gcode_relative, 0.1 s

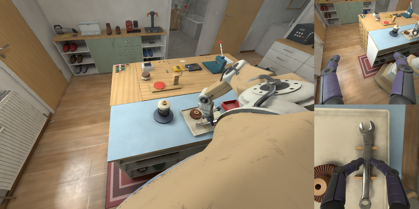R 143 -630 886, -20 -40 -90, -89 45 0, 12, tips 0 -14 146, 0 15 147. L 296 492 1346, 55 -66 -51, -73 -68 8, 126, tips 0 75 146, 0 -74 147. Base. Head -42 48. Camera 56 -27 1585, 50 -46 -74, -67 -74 1

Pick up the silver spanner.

T1 G91 G1 X0.2 Y-0.2 Z-1.9 A0.0 B0.0 C0.0 S0.0
